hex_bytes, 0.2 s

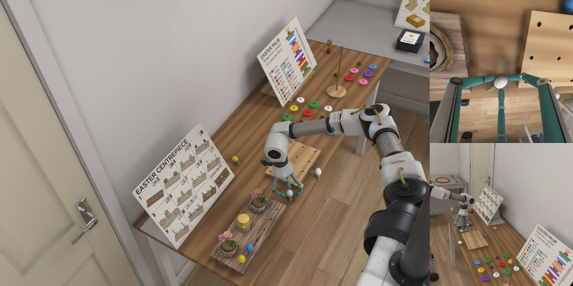R 173 1369 1053, 20 98 3, 86 -19 48, 37, tips 0 -25 199, 21 13 199, -21 12 199. Base. Camera 1388, -7 70 71, 100 10 0

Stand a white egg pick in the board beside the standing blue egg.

803807809800800800C9A800800800800800800800800800800800800
